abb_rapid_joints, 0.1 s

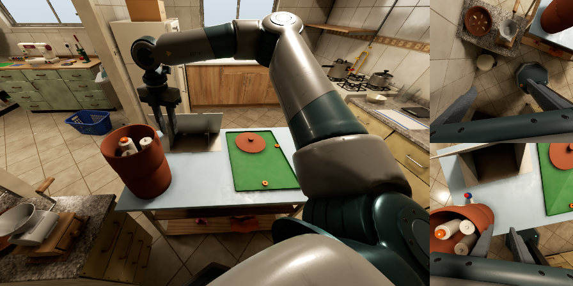R joints 114 28 -105 99 -70 83 116, 598 -114 342, 1 1 -100, -76 -65 -1, 40. L joints 13 122 9 114 128 -96 25, 366 484 500, 0 0 -100, 0 -100 0, 128. Torso joints 818. Base. Head -31 43. Camera 126 -41 688, 63 -37 -68, -51 -86 0
T_ROB_R: MoveAbsJ [114.4,28.1,-105.2,99.0,-69.8,83.2,116.0], vmax, fine, tool0;
T_ROB_R: g_MoveTo 40.2;
T_ROB_L: MoveAbsJ [13.1,121.9,8.7,114.3,128.1,-95.9,25.2], vmax, fine, tool0;
T_ROB_L: g_MoveTo 128.0;
Set_torso [817.6];
Set_base [0.0,0.0,0.0];
Set_head [-30.8,43.1];

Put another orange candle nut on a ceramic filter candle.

T_ROB_R: MoveAbsJ [112.8,38.8,-106.4,111.1,-74.0,82.2,106.8], vmax, fine, tool0;
T_ROB_L: MoveAbsJ [12.9,122.0,8.8,114.3,128.1,-95.9,25.2], vmax, fine, tool0;
Set_base [0.0,0.1,0.0];
